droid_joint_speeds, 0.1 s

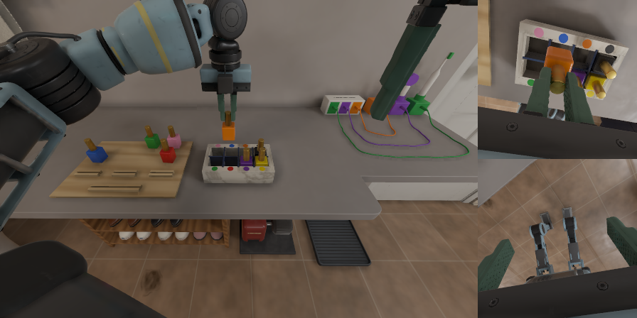R joints 161 26 -85 93 -53 108 -105, 423 -100 329, 0 0 -100, 0 -100 0, 110. L joints 138 30 -89 71 99 -102 63, 614 214 171, 1 0 -100, 35 -94 0, 17. Torso joints 318. Base. Camera 220 30 405, 69 27 -67, 36 -93 0

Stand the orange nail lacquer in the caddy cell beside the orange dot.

[0.00, 0.00, 0.00, 0.00, 0.00, 0.00, 0.01, 0.00, -0.14, -0.29, 0.02, -0.13, -0.08, 0.11, 0.15, 1.00, -0.001, 0.000, 0.000, 0.00]
